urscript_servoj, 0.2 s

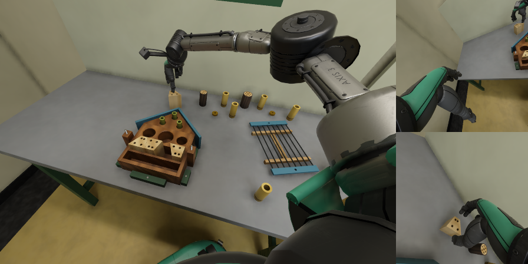R joints 104 31 -116 62 78 -48 52, 703 -237 127, -1 1 -100, 98 -20 -1, 58, tips 15 10 124, 24 83 126, 7 83 125, -10 41 66, -21 39 59. L joints 108 85 -63 117 94 -91 24, 410 331 396, 0 0 -100, -99 16 0, 96, tips 15 12 123, 21 -106 124, 4 -106 125, -13 -107 122, -28 -104 102. Torso joints 271. Base. Head -28 43. Camera 115 -38 504, 58 -34 -74, -46 -88 5
servoj([1.8205, 0.5469, -2.0230, 1.0792, 1.3662, -0.8443, 0.9113]) # right
rq_move(100) # right
set_thumb([0.015, 0.010, 0.124]) # right
set_index([0.024, 0.083, 0.126]) # right
set_middle([0.007, 0.083, 0.125]) # right
set_ring([-0.010, 0.041, 0.066]) # right
set_little([-0.021, 0.039, 0.059]) # right
servoj([1.8907, 1.4774, -1.0931, 2.0404, 1.6479, -1.5899, 0.4271]) # left
rq_move(0) # left
set_thumb([0.015, 0.012, 0.123]) # left
set_index([0.021, -0.106, 0.124]) # left
set_middle([0.004, -0.106, 0.125]) # left
set_ring([-0.013, -0.107, 0.122]) # left
set_little([-0.028, -0.104, 0.102]) # left
set_torso([0.271])
set_base([0.000, 0.000, 0.0000])
set_head([-0.4859, 0.7499])

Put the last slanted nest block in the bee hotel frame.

servoj([1.7699, 0.5116, -2.0185, 1.0029, 1.3518, -0.8102, 0.9161]) # right
set_middle([0.007, 0.084, 0.125]) # right
set_ring([-0.010, 0.041, 0.065]) # right
servoj([1.8916, 1.4784, -1.0923, 2.0415, 1.6498, -1.5907, 0.4275]) # left
